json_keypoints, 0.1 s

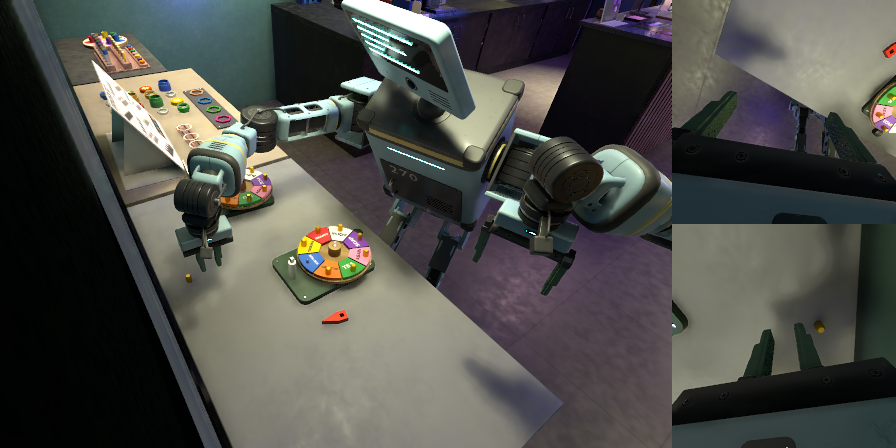R 678 -258 69, -1 -9 -100, 93 -36 2, 27. L 457 329 265, 0 0 -100, 0 -100 0, 110. Base. Camera 1009 329 740, -62 -43 -65, -60 80 5
{"right": {"points": [679.1, -247.1, 188.1, 655.9, -249.8, 68.1, 699.3, -266.6, 69.1]}, "left": {"points": [457.2, 328.8, 385.3, 457.3, 263.8, 265.3, 457.2, 393.8, 265.3]}, "base": [0.0, 0.0, 0.000]}

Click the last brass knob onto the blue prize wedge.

{"right": {"points": [697.5, -269.4, 177.0, 673.5, -277.6, 57.5, 719.1, -287.1, 58.0]}, "left": {"points": [457.2, 328.6, 385.4, 457.3, 263.6, 265.4, 457.1, 393.6, 265.4]}}
